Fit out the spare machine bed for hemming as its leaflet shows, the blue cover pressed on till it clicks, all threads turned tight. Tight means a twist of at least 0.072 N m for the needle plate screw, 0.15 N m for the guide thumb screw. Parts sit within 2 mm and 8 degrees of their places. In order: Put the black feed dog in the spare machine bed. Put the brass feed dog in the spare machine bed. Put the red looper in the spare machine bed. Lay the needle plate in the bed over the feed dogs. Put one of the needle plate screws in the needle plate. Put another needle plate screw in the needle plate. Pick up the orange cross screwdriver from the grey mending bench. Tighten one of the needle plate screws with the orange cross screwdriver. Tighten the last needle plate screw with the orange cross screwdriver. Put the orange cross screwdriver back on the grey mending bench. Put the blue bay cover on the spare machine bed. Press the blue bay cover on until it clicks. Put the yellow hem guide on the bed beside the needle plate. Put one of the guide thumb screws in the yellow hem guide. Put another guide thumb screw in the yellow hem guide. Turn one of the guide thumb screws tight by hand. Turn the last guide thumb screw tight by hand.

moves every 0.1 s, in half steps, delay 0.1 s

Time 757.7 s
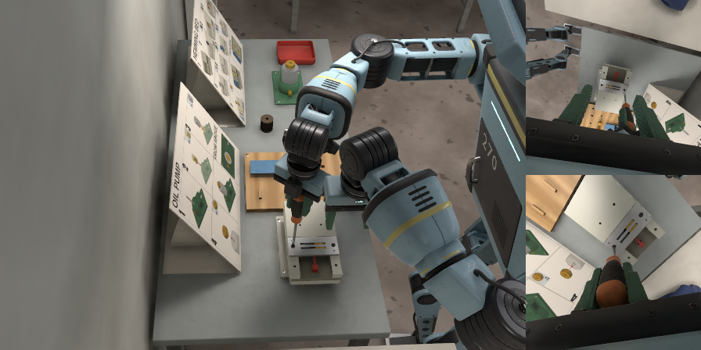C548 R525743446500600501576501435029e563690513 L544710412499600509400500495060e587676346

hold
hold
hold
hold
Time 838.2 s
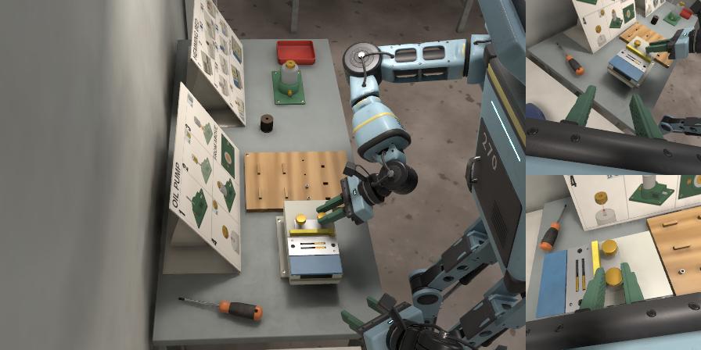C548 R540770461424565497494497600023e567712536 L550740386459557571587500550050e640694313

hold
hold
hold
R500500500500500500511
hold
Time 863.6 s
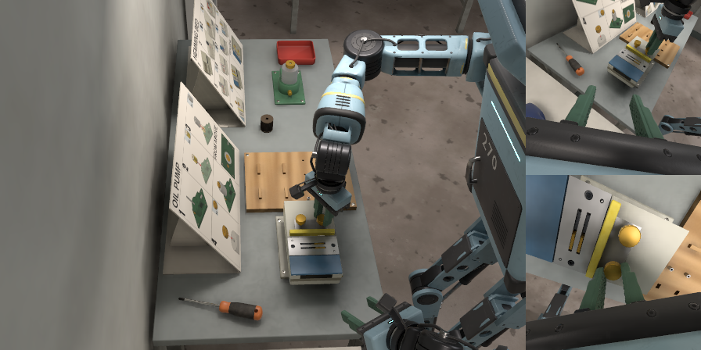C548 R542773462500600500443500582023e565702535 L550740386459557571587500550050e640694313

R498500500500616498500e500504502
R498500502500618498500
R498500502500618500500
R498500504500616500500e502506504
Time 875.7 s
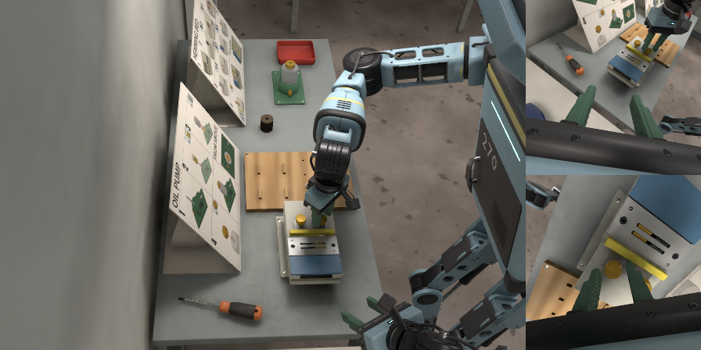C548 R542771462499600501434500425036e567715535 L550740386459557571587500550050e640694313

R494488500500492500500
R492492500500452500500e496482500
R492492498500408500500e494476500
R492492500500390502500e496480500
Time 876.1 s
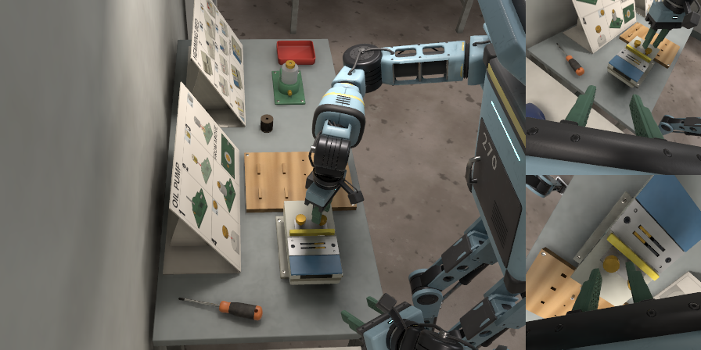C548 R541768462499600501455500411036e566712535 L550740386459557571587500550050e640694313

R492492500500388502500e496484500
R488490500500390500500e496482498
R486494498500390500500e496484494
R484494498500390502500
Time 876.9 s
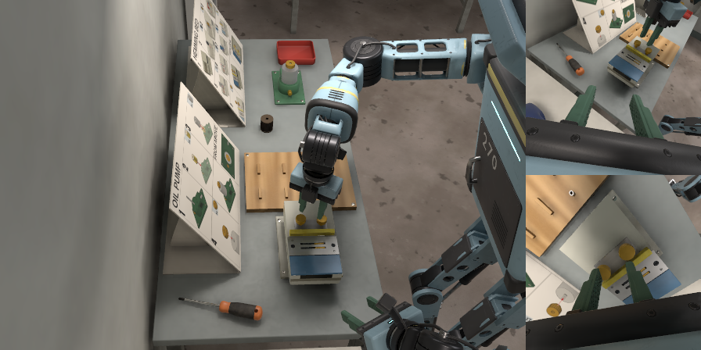C548 R534766461500600500594500465036e565706533 L550740386459557571587500550050e640694313

R482500498500392502500e496484492
R484500500500390502500e498490492
R484502500500388502500e500494492
R488504500500388502500e498498492
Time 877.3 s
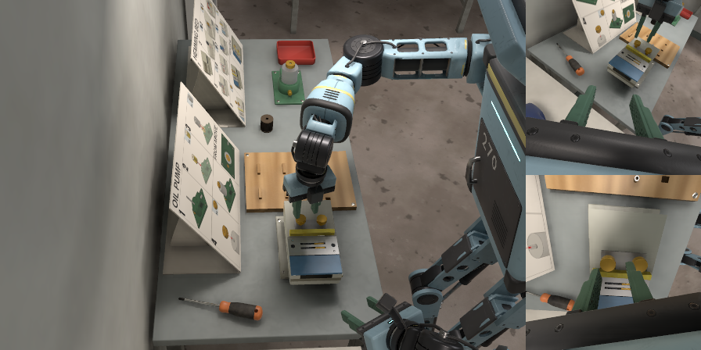C548 R531766461500600500589500546036e564703531 L550740386459557571587500550050e640694313

R494510498500388502500e498500496
R496512500500386502500e498500498
R498508500500382502500e500500498
R500508500500384502500e500500498
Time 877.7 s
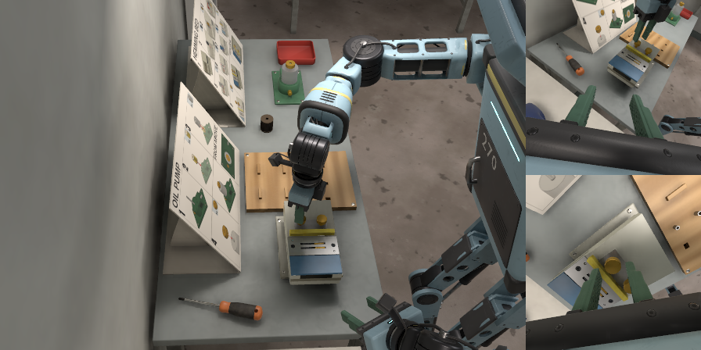C548 R529768461500600500524500597036e564703530 L550740386459557571587500550050e640695312

R500508500500384502500e500500498
R500506500500402502500e500500498
R500502500500448500500
R502500500500484500500
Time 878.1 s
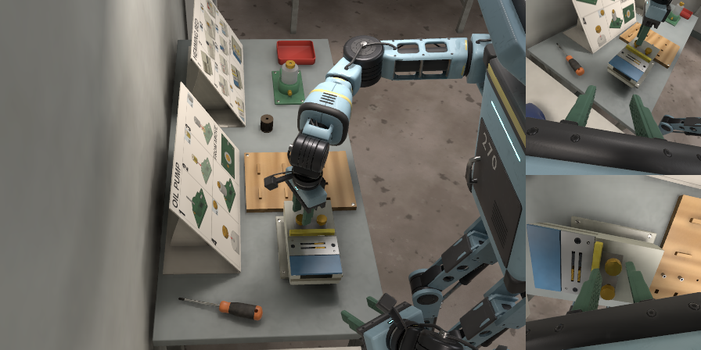C548 R529769461500600500450500586036e564703530 L550740386459557571587500550050e640694313

hold
R500500500
R498506500500502500497
R500518498
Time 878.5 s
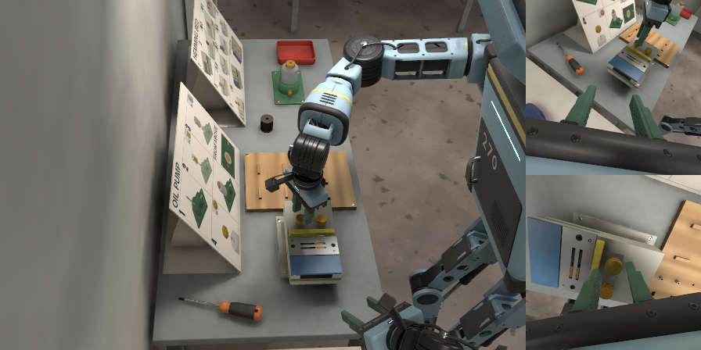C548 R529769461500600500448500585034e564703530 L550740386459557571587500550050e640694313

R502524498
R500516500
R500504500500500500467
R500500500
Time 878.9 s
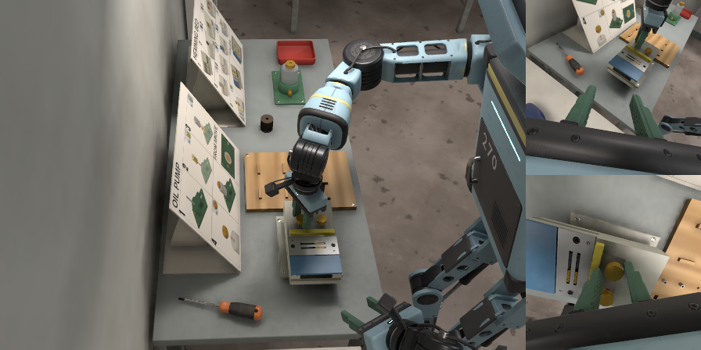C548 R529773461500600500448500585026e564705529 L550740386459557571587500550050e640694313

hold
hold
R502498498500518500500
R502498498498564500500
R502498498498602498500e500502502
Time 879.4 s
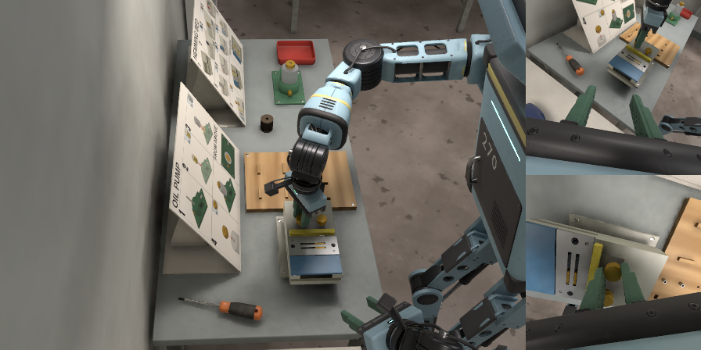C548 R529773461500600500453500588023e564705529 L550740386459557571587500550050e640694313

R502498498500616498500
R502498498500618498500
R502498500498616498500
R502498500498618498500e500504502
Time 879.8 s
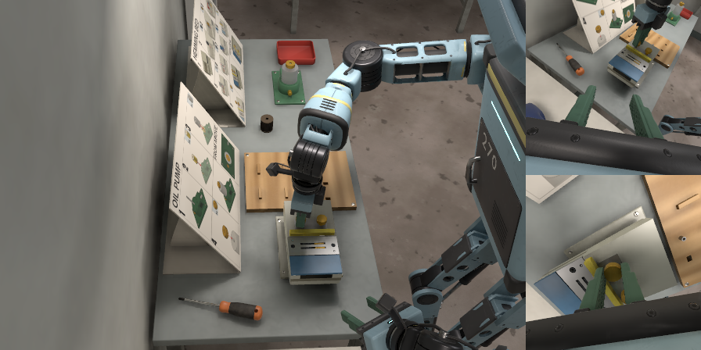C548 R529773461499600500532500595023e564706529 L550740386459557571587500550050e640694313

R502498500498618498500
R502498500500618498500
R502498502500616498500e502506500
R502498502498618498500
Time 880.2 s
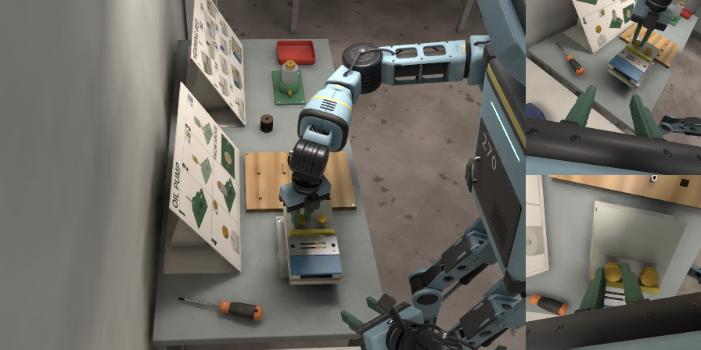C548 R529773461499600500594501535023e565708529 L550740386459557571587500550050e640694312

R502498502498618498500
R502498502500618496500e500506500
R504498502500618496500
R504498502500618496500
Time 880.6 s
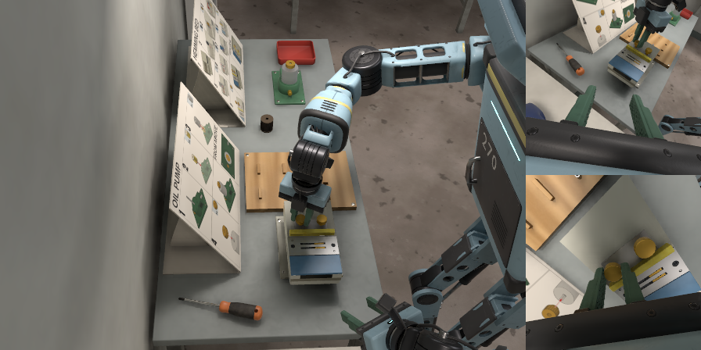C548 R529773461499600500586501449023e565710529 L550740386459557571587500550050e640694313

R504498502498618496500
R504498502498618498500e502508500
R504498500498618498500
R504498500498618496500
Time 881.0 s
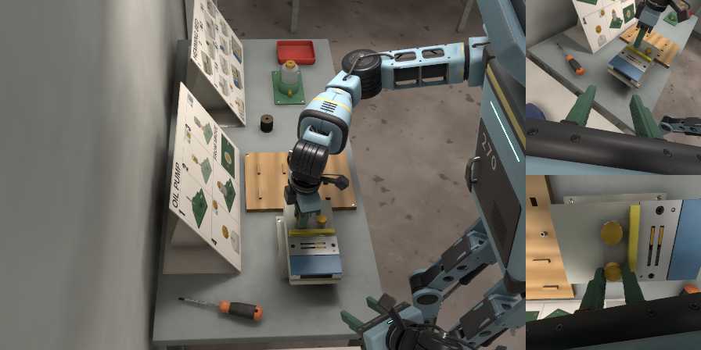C548 R529773461499600501515501401023e565712529 L550740386459557571587500550050e640694312

R504498500498618496500e502512500
R504498500498618498500
R504498500498618498500
R504498500498616498500e504512500
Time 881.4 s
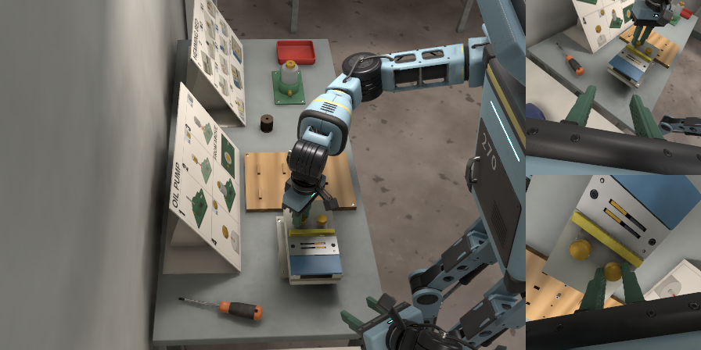C548 R529773461500600501432500427023e566715529 L550740386459557571587500550050e640694313

R502498498498616498500
R502498498498598498500
R502498498498554500500
hold
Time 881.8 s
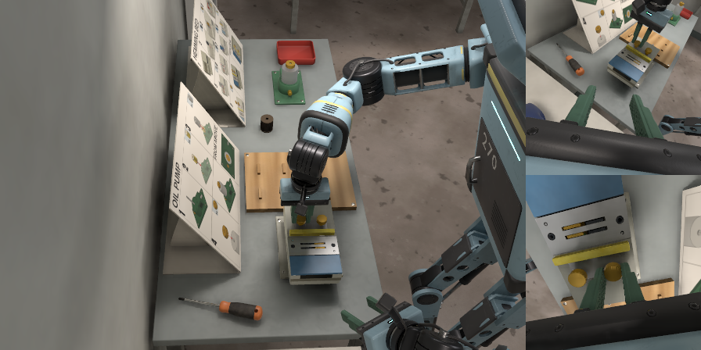C548 R529773461500600500400500500023e567718529 L550740386459557571587500550050e640694313

R502498498500502498500
hold
hold
R502498498500498500510
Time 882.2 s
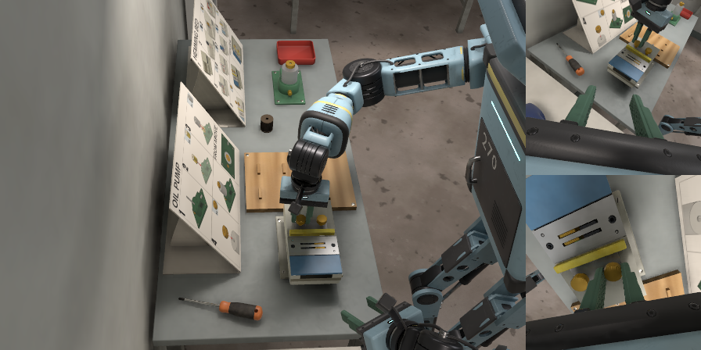C548 R529773461500600500400500509023e567718529 L550740386459557571587500550050e640694313

hold
R500498500
hold
R498500502500482500500
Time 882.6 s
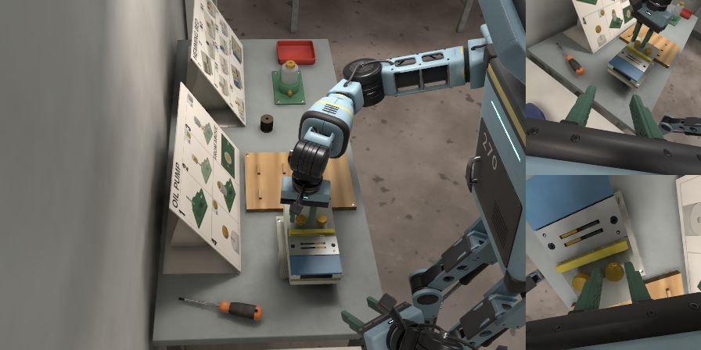C548 R530773461500600500400500508033e567718529 L550740386459557571587500550050e640694313

R500500500500436500500
R500500500500398500500e494482504
R500500500500384500500
R500500500500382500500
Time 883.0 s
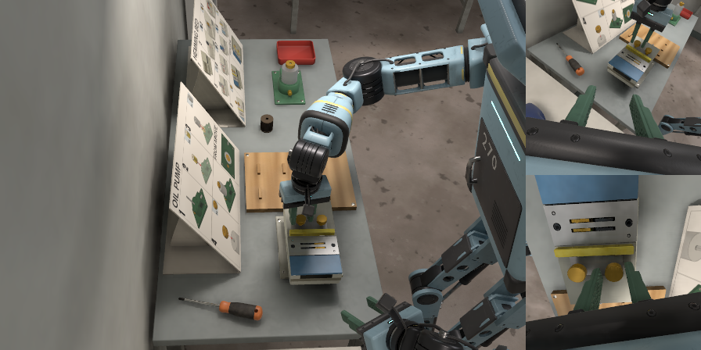C548 R529773461500600500406500466033e567716529 L550740386459557571587500550050e640694313

R500498500500382502500
R500500500500384502500e496482502
R500500502500382500500
R500498500500384500500
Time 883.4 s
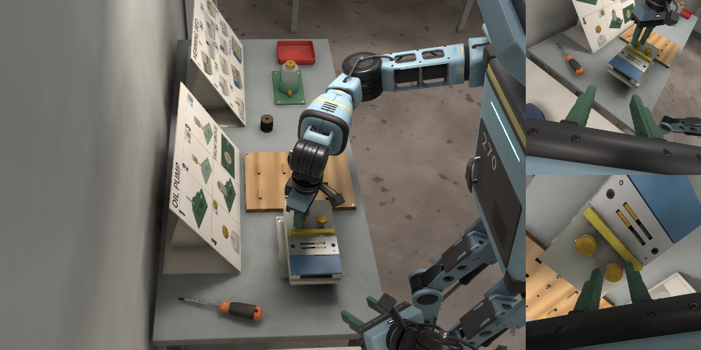C548 R529773461500600500468500405033e566713529 L550740386459557571587500550050e640694312

R502500500500384502500
R500500500500384502500e498486500
R500500500500382502500
R500498498500382502500
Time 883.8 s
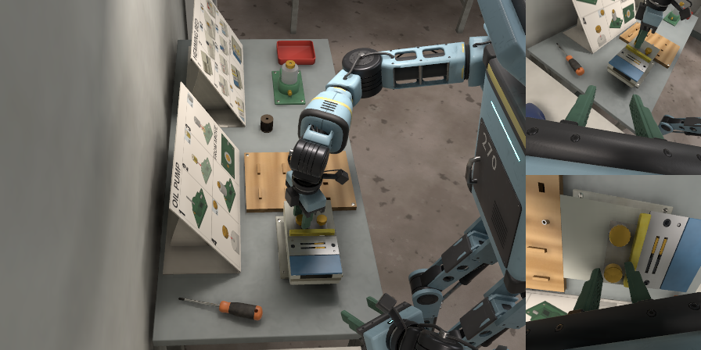C548 R530773461500600500543500410033e565711530 L550740386459557571587500550050e640694313

R500502500502382500500e496490500
R500500500500384500500
R500498500500384502500
R500498500500384502500e500488500
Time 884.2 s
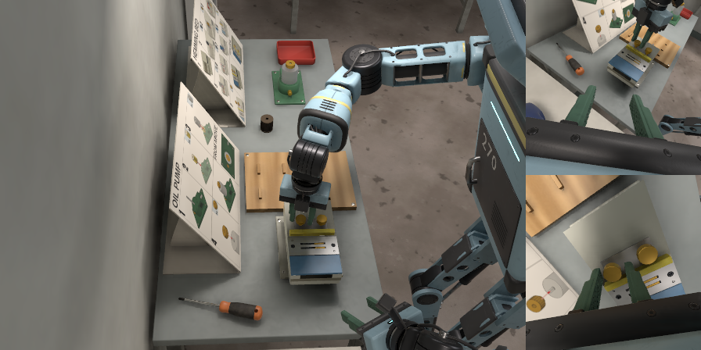C548 R529773461500600500599500488033e565709530 L550740386459557571587500550050e640695312

R500500500500382502500
R500500500500382502500
R500502500500382502500e498492500
R500500500500382502500
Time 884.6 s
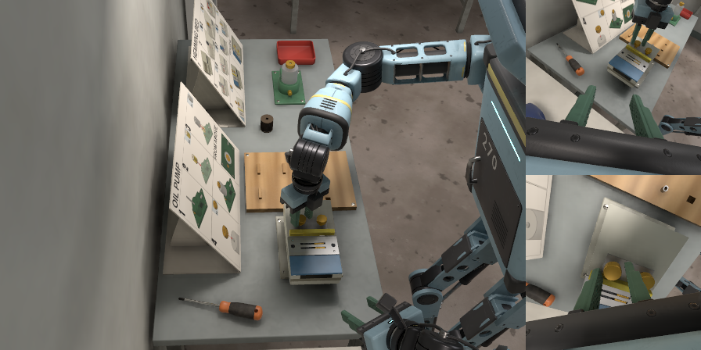C548 R529773461500600500572500570033e565707530 L550740386459557571587500550050e640694313

R500498500500384502500
R502500500500384500500e498492498
R500500500500382500500
R498500500500400502500
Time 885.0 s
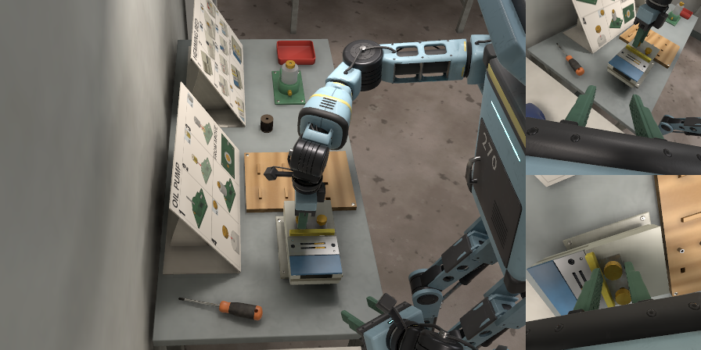C548 R530773461500600499491501600033e564705530 L550740386459557571587500550050e640694313

R500500500500446502500
hold
hold
R500498500500500500467
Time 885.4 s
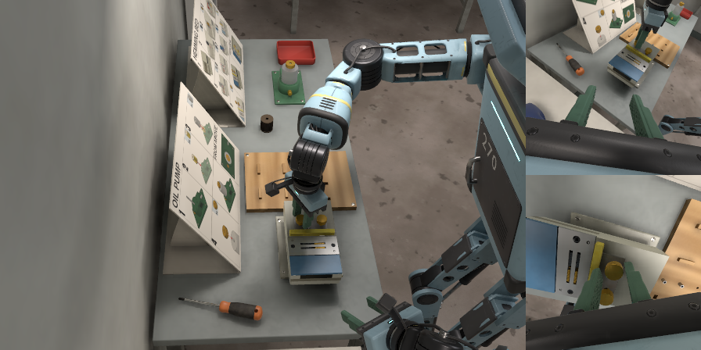C548 R530773461500600500448500585033e564705530 L550740386459557571587500550050e640694312

hold
R500500498
hold
R500500498500504500500
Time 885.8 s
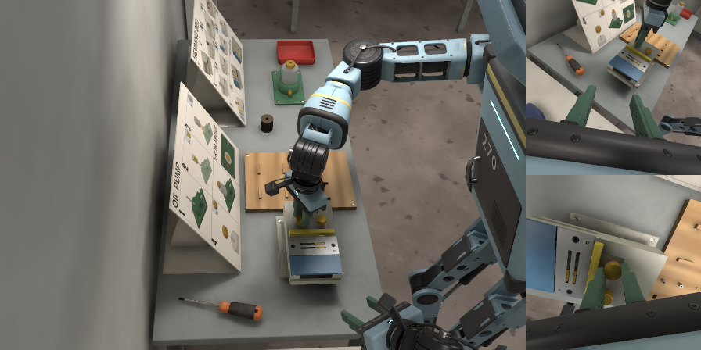C548 R529773461500600500448500585023e564705530 L550740386459557571587500550050e640694313

R500500498498540500500
R500500498498588498500e500500500
R500500498500612498500
R500500498500616498500
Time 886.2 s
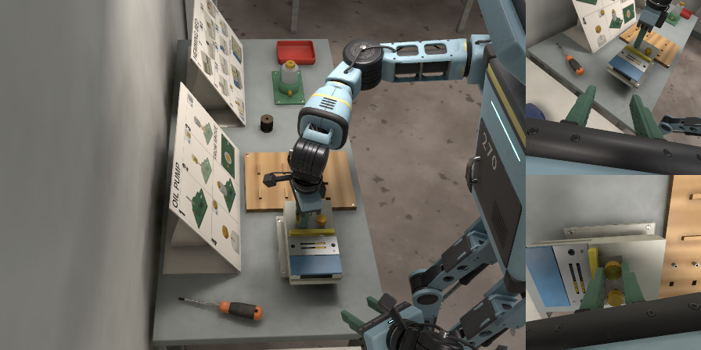C548 R529773461500600500488500599023e564705530 L550740386459557571587500550050e640694312

R500500500498618498500
R500500500498618498500e500504502
R500500500500616498500
R500498502500616498500
